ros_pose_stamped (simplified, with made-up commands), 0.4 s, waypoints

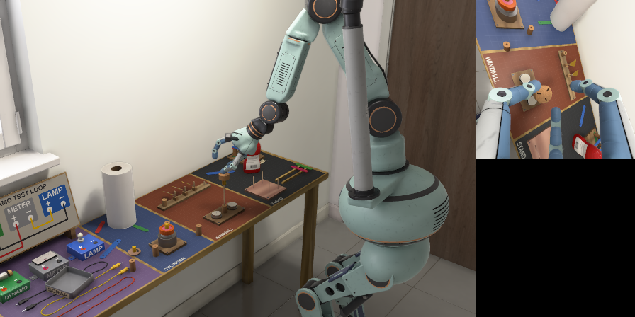R 362 268 192, 58 28 -77, 67 -70 24, 54, tips 0 -35 147, 30 18 147, -30 18 147. Camera -777 1593 1021, 57 -70 -42, -77 -63 0
pose: {position: {x: 0.3624, y: 0.2680, z: 0.1924}, orientation: {x: -0.857, y: -0.386, z: -0.342, w: 0.012}}
gripper: {position: 0.0541}
thumb: {thumb_x: 0.0000, thumb_y: -0.0354, thumb_z: 0.1471}
index: {index_x: 0.0300, index_y: 0.0176, index_z: 0.1466}
middle: {middle_x: -0.0301, middle_y: 0.0179, middle_z: 0.1468}

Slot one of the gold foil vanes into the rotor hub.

pose: {position: {x: 0.4313, y: 0.2469, z: 0.1924}, orientation: {x: -0.908, y: -0.321, z: -0.263, w: 0.062}}
gripper: {position: 0.0208}
thumb: {thumb_x: 0.0000, thumb_y: -0.0192, thumb_z: 0.1463}
index: {index_x: 0.0139, index_y: 0.0081, index_z: 0.1459}
middle: {middle_x: -0.0142, middle_y: 0.0076, middle_z: 0.1461}
